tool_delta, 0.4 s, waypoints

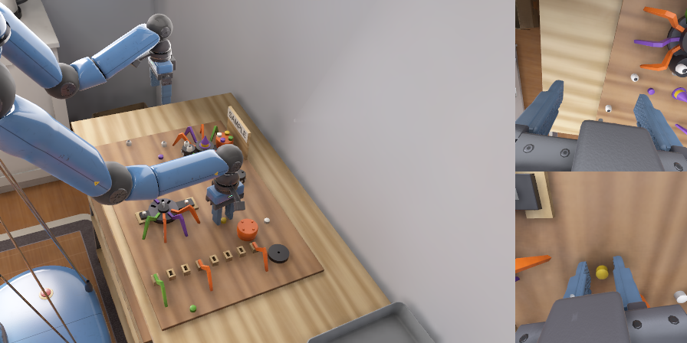R 27 1095 987, 0 100 0, 80 0 60, 32. L -203 953 1380, 0 100 0, 46 0 -89, 94. Camera 1119, 8 67 73, 99 -12 0

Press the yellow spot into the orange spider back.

R500500501500501500471 L500500500
